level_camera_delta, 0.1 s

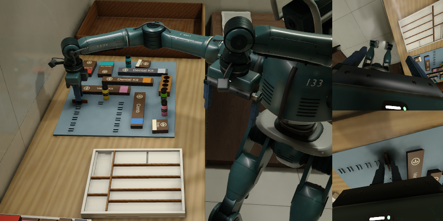R -338 912 1246, 0 100 1, 3 -1 100, 19. L 150 608 760, 0 100 0, -80 0 60, 110. Base. Camera 956, 0 62 78, 100 0 0

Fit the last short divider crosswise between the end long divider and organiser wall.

R500512499500500500500 B500500500
